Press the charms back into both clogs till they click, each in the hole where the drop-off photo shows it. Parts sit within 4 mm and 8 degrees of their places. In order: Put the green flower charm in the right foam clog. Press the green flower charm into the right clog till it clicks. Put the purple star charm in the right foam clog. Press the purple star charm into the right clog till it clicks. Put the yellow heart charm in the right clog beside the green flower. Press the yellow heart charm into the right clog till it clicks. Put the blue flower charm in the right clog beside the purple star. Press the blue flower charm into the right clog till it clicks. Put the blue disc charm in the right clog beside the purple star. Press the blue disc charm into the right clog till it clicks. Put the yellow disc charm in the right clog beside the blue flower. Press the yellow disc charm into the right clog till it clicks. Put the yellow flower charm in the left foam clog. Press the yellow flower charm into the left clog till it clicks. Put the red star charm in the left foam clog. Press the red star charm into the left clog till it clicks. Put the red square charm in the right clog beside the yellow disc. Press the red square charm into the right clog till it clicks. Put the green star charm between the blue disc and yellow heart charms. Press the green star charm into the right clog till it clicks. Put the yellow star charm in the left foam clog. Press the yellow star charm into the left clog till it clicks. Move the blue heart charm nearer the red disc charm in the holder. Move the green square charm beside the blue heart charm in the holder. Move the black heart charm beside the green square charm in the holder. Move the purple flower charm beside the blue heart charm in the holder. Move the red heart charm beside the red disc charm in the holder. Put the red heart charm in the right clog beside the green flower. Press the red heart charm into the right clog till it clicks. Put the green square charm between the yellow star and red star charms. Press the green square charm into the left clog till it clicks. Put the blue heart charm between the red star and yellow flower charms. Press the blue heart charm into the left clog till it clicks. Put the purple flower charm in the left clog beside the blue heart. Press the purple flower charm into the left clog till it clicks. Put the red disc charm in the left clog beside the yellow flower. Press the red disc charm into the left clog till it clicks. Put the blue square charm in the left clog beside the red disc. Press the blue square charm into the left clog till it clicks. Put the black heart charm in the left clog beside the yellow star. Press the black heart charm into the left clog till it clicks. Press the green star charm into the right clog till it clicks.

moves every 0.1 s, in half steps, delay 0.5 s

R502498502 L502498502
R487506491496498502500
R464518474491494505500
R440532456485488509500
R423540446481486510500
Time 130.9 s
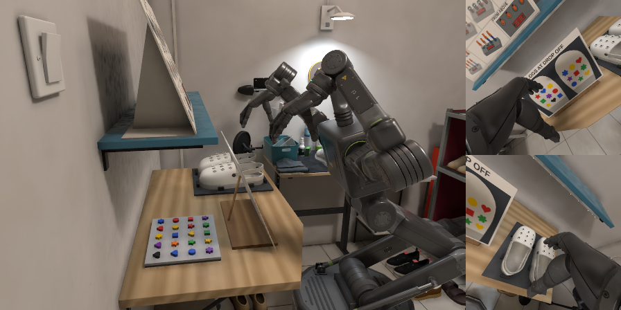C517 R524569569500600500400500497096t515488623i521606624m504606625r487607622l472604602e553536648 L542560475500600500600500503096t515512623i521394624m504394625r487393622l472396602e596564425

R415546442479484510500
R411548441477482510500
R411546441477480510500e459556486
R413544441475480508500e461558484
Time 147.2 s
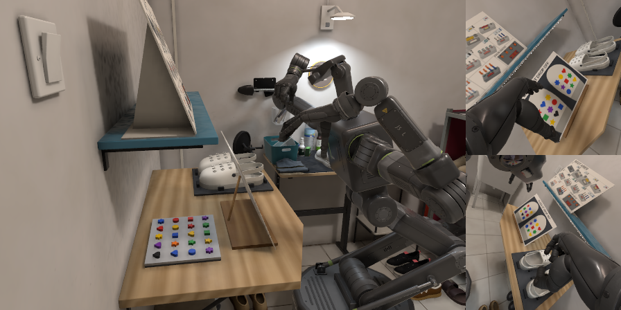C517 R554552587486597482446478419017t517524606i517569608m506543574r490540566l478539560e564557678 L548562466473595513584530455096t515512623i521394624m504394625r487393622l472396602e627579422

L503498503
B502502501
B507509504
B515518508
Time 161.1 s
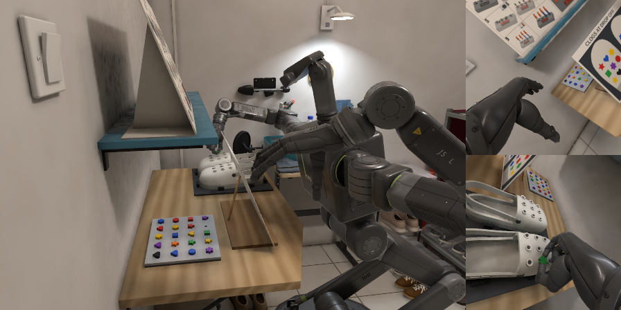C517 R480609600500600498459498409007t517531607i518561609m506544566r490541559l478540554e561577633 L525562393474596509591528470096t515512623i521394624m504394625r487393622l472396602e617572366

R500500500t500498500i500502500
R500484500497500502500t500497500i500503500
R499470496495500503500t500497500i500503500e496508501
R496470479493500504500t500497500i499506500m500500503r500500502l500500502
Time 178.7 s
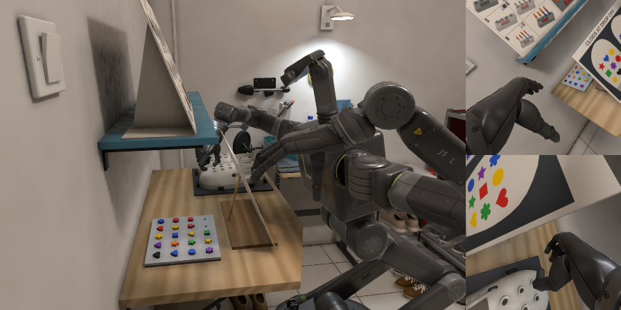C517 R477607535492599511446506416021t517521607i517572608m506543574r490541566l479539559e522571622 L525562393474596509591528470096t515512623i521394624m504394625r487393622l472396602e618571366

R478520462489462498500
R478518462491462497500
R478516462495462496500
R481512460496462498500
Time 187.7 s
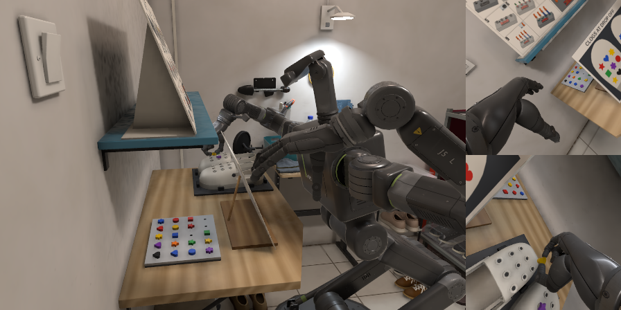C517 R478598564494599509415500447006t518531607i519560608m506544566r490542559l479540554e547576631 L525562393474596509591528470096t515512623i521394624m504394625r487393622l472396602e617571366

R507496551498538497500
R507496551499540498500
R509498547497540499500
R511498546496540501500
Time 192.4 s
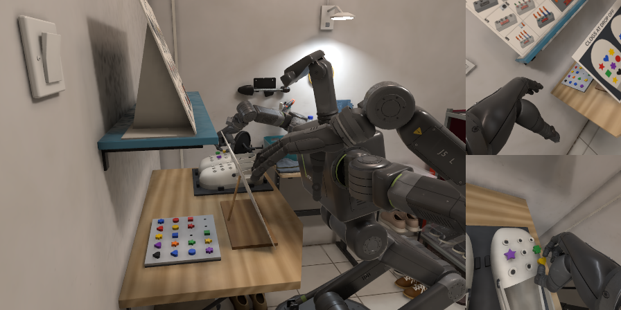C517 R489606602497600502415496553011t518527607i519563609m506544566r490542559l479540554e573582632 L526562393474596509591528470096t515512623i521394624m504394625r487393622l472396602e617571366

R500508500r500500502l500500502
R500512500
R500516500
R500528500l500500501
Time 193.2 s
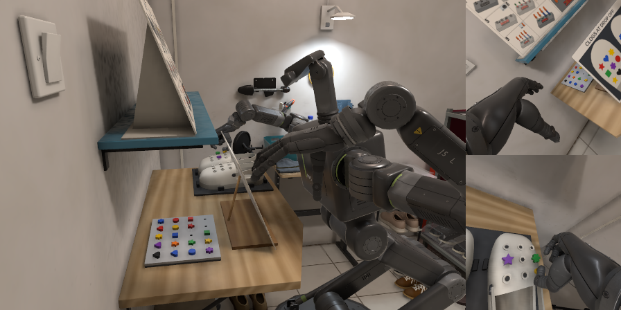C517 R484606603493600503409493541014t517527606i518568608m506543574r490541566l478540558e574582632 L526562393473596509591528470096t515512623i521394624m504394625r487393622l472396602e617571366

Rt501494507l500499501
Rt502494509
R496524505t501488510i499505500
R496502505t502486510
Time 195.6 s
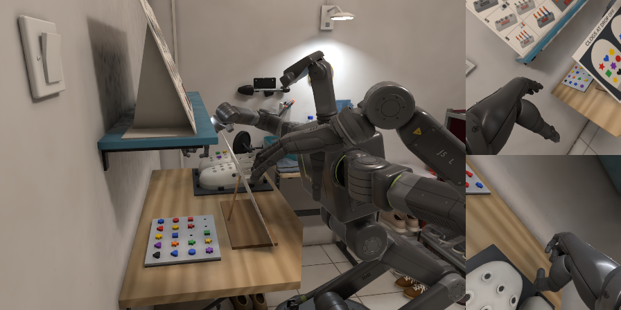C517 R458602557476597506411480458022t516521606i517573608m506543574r490541566l478539560e536576628 L525562393474596509591528470096t515512623i521394624m504394625r487393622l472396602e617572366

R462530420496462498500
R462530410499462496500
R467530399506464494500
R474528391510468493500e410498421
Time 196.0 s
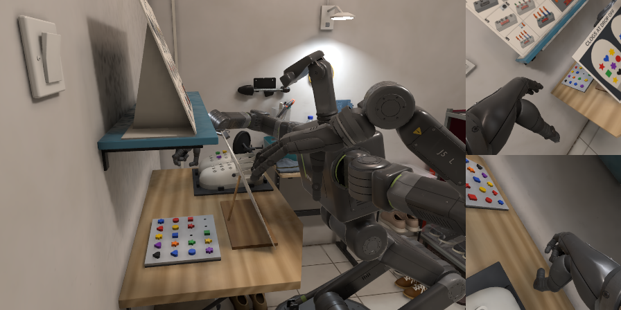C517 R450607543471596496427476436022t516521606i517573608m506543574r490541566l478539560e526576624 L525562393474596509591528470096t515512623i521394624m504394625r487393622l472396602e617572366

R483526387514476496500e414492413
R491520384515482497500e421490406
R499518386516486499500e429494403
R502512386514488500500e437490398
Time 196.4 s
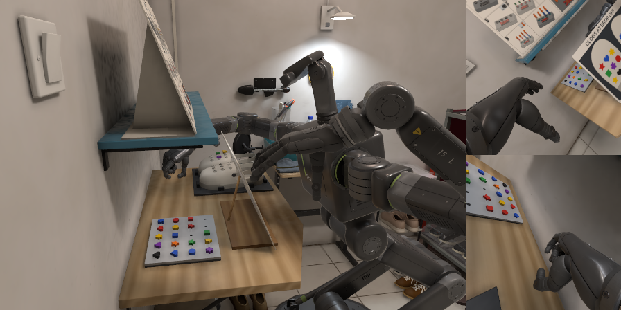C517 R443613527475596490443477421022t516521606i517573608m506543574r490541566l478539560e515577617 L525562393474596509591528470096t515512623i521394624m504394625r487393622l472396602e617572366

R504512397514490500500e448490403
R503510407513492501500e458492408
R505516427508496502500e472498428
R504520452506498501500
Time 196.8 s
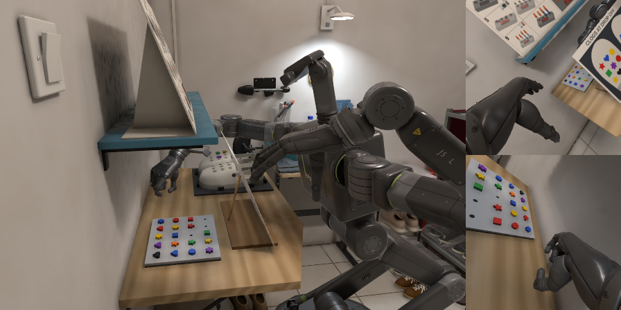C517 R440618504480598495457487411022t516521606i517573608m506543574r490541566l478539560e497576600 L525562393474596509591528470096t515512623i521394624m504394625r487393622l472396602e617571366

R504518476503498501500
R502508492
hold
hold
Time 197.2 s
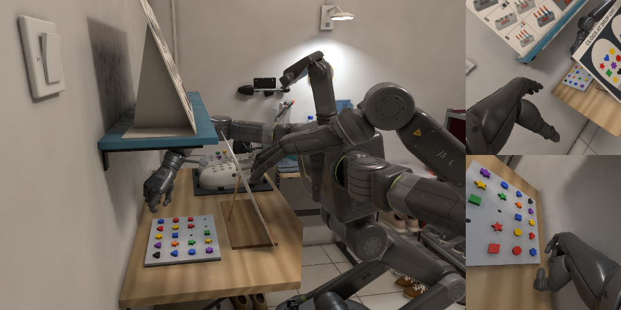C517 R440622482481598505463497407022t516521606i517573608m506543574r490541566l478539560e485575576 L525562393474596509591528470096t515512623i521394624m504394625r487393622l472396602e617572366

hold
hold
hold
R503498505
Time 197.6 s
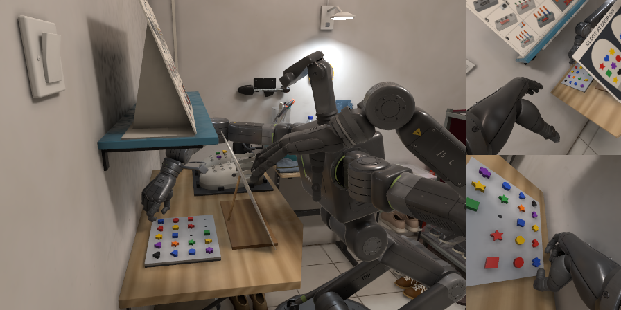C517 R440624479480598506464498407022t516521606i517573608m506543574r490541566l478539560e484575572 L525562393474596509591528470096t515512623i521394624m504394625r487393622l472396602e617572366

hold
hold
hold
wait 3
R504516502t501503500i501495500
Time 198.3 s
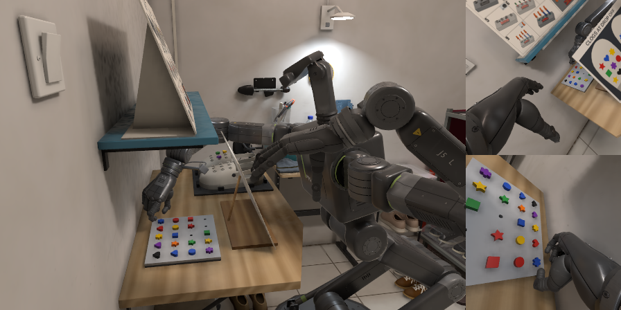C517 R441624479480598506464498407022t516521606i517573608m506543574r490541566l478539560e484575573 L525562393474596509591528470096t515512623i521394624m504394625r487393622l472396602e617572366

R505530504501500502500
R503530505t501504500i501495500
R501514504t500503500i500495500
R501504502i500495500
Rt500502500i500495500
Rt500503500i500495500
Rt501504500i501495500
Rt501504500i501495500
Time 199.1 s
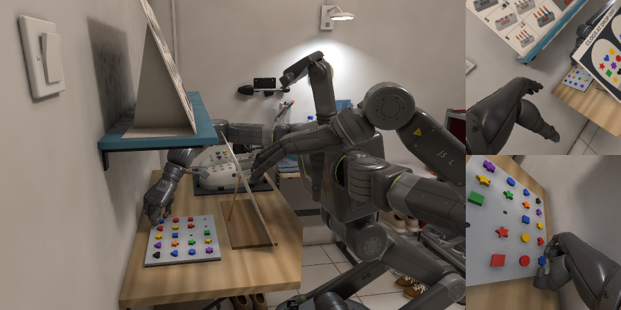C517 R441629479480598506464499407017t517524606i518568608m506543574r490541566l478539560e484577573 L525562393474596509591528470096t515512623i521394624m504394625r487393622l472396602e617572366

Rt500504500i500495500
Rt500500499i500499499
Rt500501498i500498498m500500497r500500498l501501498
Rr500500497
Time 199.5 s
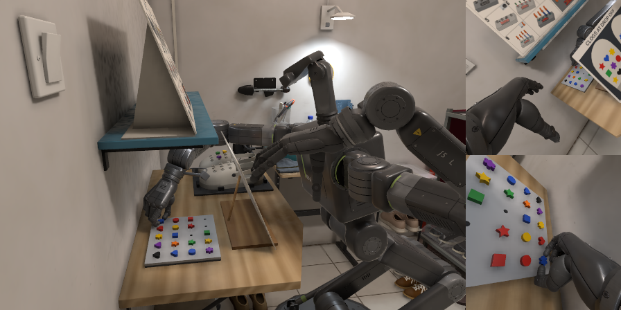C517 R441629479480598506464498407010t517528606i518562607m506543574r490541566l478539560e484578573 L525562393474596509591528470096t515512623i521394624m504394625r487393622l472396602e617572366

Rt500503499i500496499m500500497l501500497
Rm500500497r500500497l500500497
R502498503m500500497r500500497
R501492502i501496499m500500497r500500497l500501498
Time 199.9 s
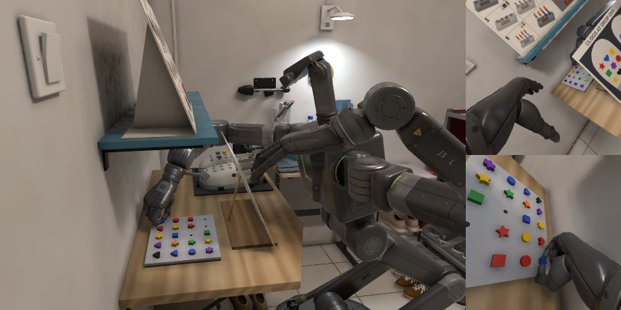C517 R441629479480598506464498407007t517530607i518560608m506543574r490541566l478539560e484578573 L525562393474596509591528470096t515512623i521394624m504394625r487393622l472396602e617572366

R501482504r500501498l500501498
R500466512496500501500
R505452526493498500500
R507448555486494500500
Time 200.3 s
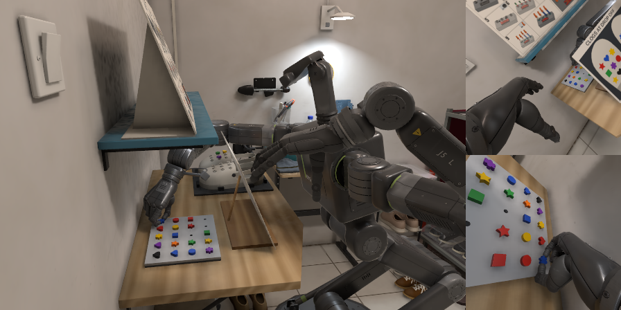C517 R441629479480598506464498407007t518531606i518561607m507544569r490541562l479539556e484578573 L525562393474596509591528470096t515512623i521394624m504394625r487393622l472396602e617572366

R512450583478490503500e543500598
R516458604472490501500e560510616
R519460609471490500500e571516616
R524464609471492500500e577520607
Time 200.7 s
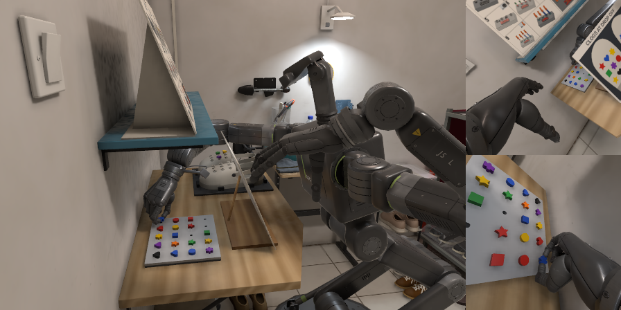C517 R441625480480598505464497407006t518531606i518561608m507543567r490541560l478540554e485576576 L525562393474596509591528470096t515512623i521394624m504394625r487393622l472396602e617572366

R527462607474496500500
R535462604479500502500
R541460602482504502500
R548466598489506502500
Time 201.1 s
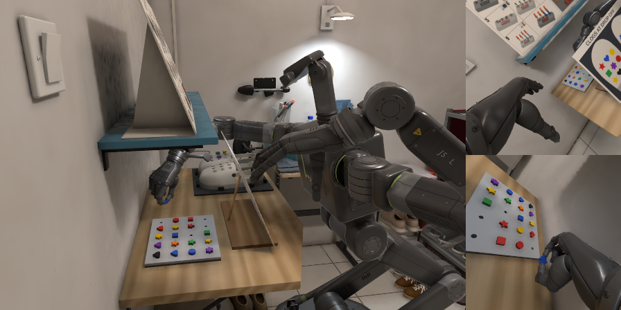C517 R443617494479597491469485406006t518531606i518561608m507543567r490541560l478540554e492577592 L525562393474596509591528470096t515512623i521394624m504394625r487393622l472396602e617571366

R551472596495510503500
R552476597501512502500
R550480599507512500500
R546484599515508497500
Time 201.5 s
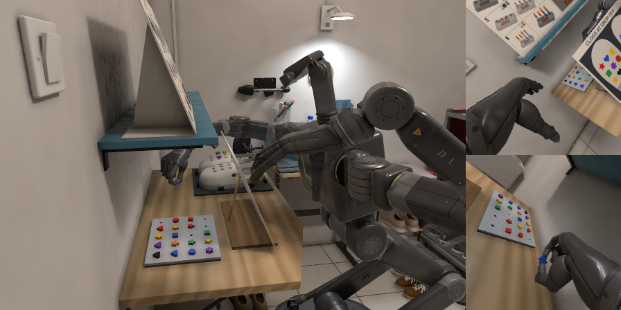C517 R449609517478593472472467410006t518531606i518561608m507543567r490541560l478540554e514580616 L525562393474596509591528470096t515512623i521394624m504394625r487393622l472396602e617571366

R541486602519504497500
R536488603523502495500
R534492602524502494500
R530494600524500494500
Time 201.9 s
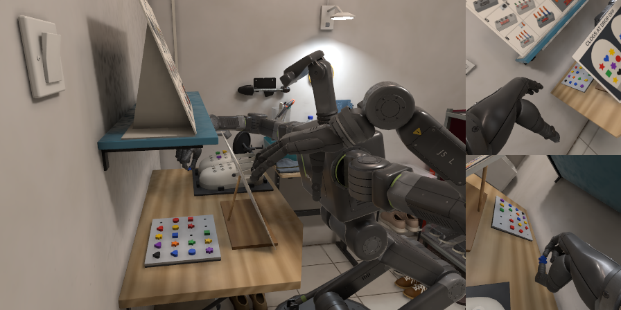C517 R458603534474592470467463413006t518531606i518561608m507543567r490541560l478540554e529579625 L525562393474596509591528470096t515512623i521394624m504394625r487393622l472396602e617571366

R527496599524498494500e540506507
R524498587523498495500e531506504
R521502575521498496500
R515508555517498496500
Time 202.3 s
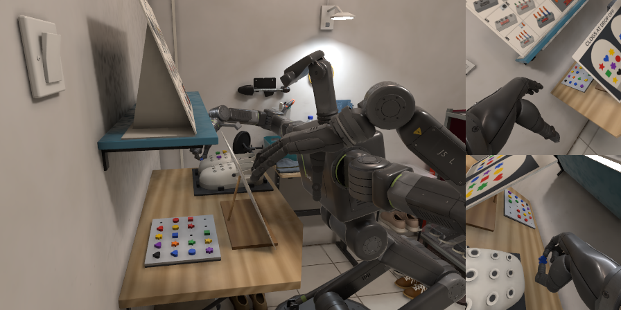C517 R468601558475596485462476411006t518531606i518561608m507543567r490541560l478540554e549576631 L525562393474596509591528470096t515512623i521394624m504394625r487393622l472396602e617571366

R510512537511498498500
R503508519506500498500
hold
R500498500
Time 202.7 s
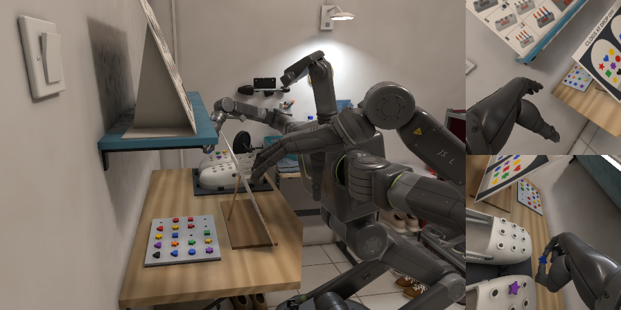C517 R473600577478598500463491408006t518531606i518561608m507543567r490541560l478540554e557576632 L525562393474596509591528470096t515512623i521394624m504394625r487393622l472396602e617571366

hold
hold
hold
hold
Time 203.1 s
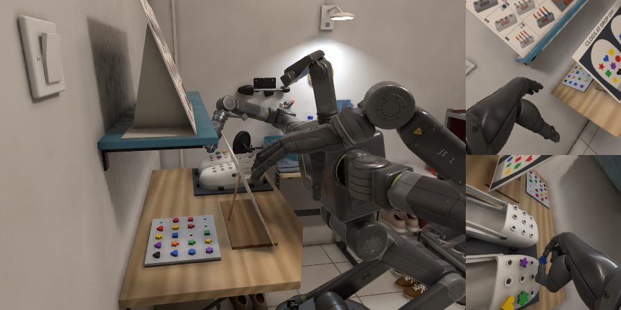C517 R475602584479598506463498407006t518531606i518561608m507543567r490541560l478540554e559576632 L526562393474596509591528470096t515512623i521394624m504394625r487393622l472396602e617571366

R498500497
hold
hold
hold
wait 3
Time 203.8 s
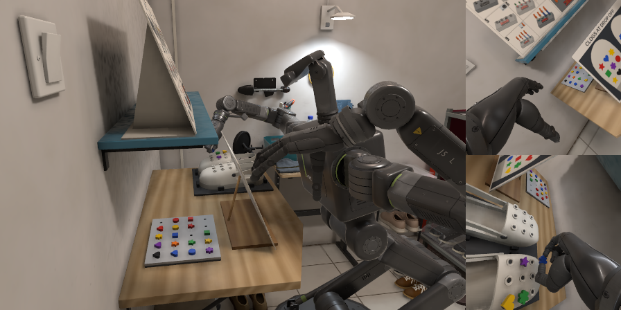C517 R475602584480598506463498407006t518531606i518561608m507543567r490541560l478540554e559576632 L525562393474596509591528470096t515512623i521394624m504394625r487393622l472396602e617571366

R498520501500506500500
R498538501499510498500
R498540501499508498500t500501500i500495498m500501499r500500499
R500526500
R500516500
R500508500
R500504500
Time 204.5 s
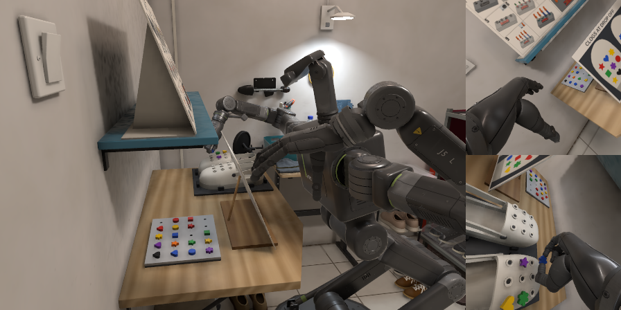C517 R475603584480598506462498408006t518531606i518561608m507543567r490541560l478540554e559576632 L525562393474596509591528470096t515512623i521394624m504394625r487393622l472396602e617571366

hold
Rt500500499i501496498
Rm500500501r500500501
Rl500500501
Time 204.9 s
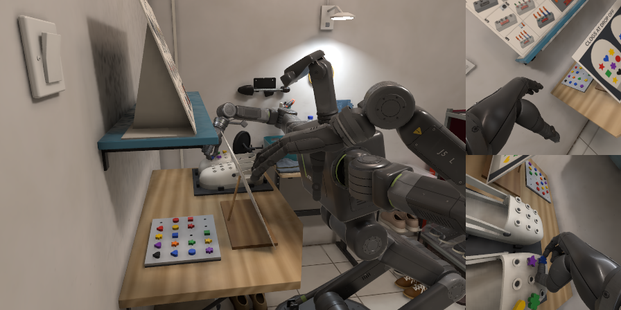C517 R475610584481598507459498409007t518531607i518560608m506544566r490541559l478540554e561576633 L525562393474596509591528470096t515512623i521394624m504394625r487393622l472396602e617571366

hold
Ri500498499
R500502500i500499500
R500506500t500499500i500501500l500500499
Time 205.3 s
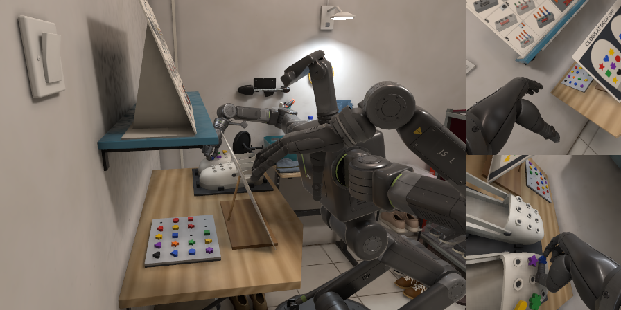C517 R475610584480598507459498409007t518530607i518560608m507544566r490541559l478540554e561576633 L526562393474596509591528470096t515512623i521394624m504394625r487393622l472396602e617571366

Rt500498500i500501500
R500500500499500498500t500497500i500502500
R498486501493500490500t500497500i500503500
R496472498486500483500t500495501i499504500
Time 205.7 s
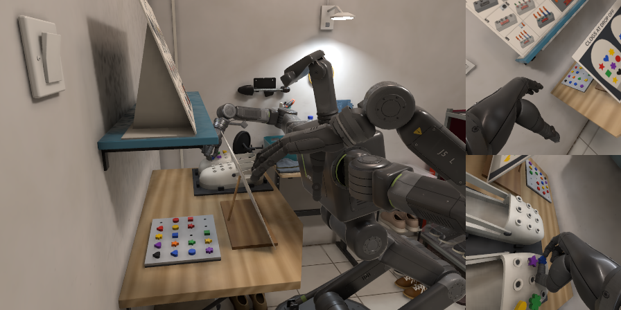C517 R475610584481598507459498409007t518530607i518560608m506544567r490541560l478540555e561576633 L526562393474596509591528470096t515512623i521394624m504394625r487393622l472396602e617571366

R492472481481500479500i499505500l500500501
R490484466481498479500t500499500m500499503r500500502l501499502
R491498472487498484500t500502500m500499505r500499504l501498503
R496504486t500502499m500500505r500499505l501499503
